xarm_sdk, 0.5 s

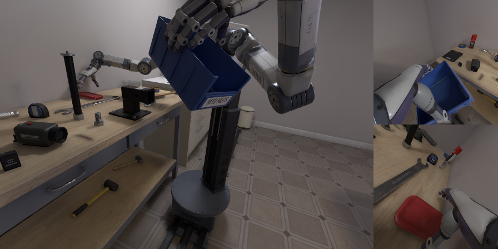R 655 -521 949, 11 0 -99, 79 61 9, 96, tips 15 -26 114, 21 120 115, 3 121 116, -13 121 113, -28 118 92. L 468 491 1241, 16 -46 -87, -98 -21 -7, 96, tips 16 20 120, 21 -112 120, 4 -110 124, -12 -110 120, -27 -101 104. Base. Camera 669 812 1229, -48 -79 -39, -87 49 8
right.set_servo_cartesian([655.5, -521.2, 949.0, 174.9, 4.1, 127.5])
right.set_gripper_position(850)
right.move_thumb(14.7, -26.4, 114.3)
right.move_index(21.2, 120.2, 114.9)
right.move_middle(3.5, 120.7, 116.3)
right.move_ring(-12.5, 121.0, 112.7)
right.move_little(-28.3, 117.7, 91.7)
left.set_servo_cartesian([467.9, 490.7, 1240.6, -175.7, -29.0, -80.2])
left.set_gripper_position(850)
left.move_thumb(16.4, 20.2, 119.5)
left.move_index(21.4, -112.5, 120.0)
left.move_middle(4.5, -110.3, 124.4)
left.move_ring(-12.3, -110.4, 120.5)
left.move_little(-27.5, -101.0, 104.1)
base.move(0.0, 0.0, 0.0)

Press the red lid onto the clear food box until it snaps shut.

right.set_servo_cartesian([656.4, -522.2, 923.8, 174.9, 4.1, 127.5])
right.move_thumb(14.9, -27.4, 113.7)
right.move_index(21.1, 120.3, 114.8)
right.move_middle(3.5, 121.0, 116.1)
right.move_ring(-12.5, 121.3, 112.5)
right.move_little(-28.1, 118.5, 91.8)
left.set_servo_cartesian([467.9, 490.6, 1241.2, -175.7, -29.0, -80.2])
left.move_thumb(10.9, -1.4, 123.3)
left.move_index(20.4, -88.7, 126.0)
left.move_middle(6.3, -93.3, 126.3)
left.move_ring(-11.5, -95.6, 124.3)
left.move_little(-27.1, -101.2, 104.0)
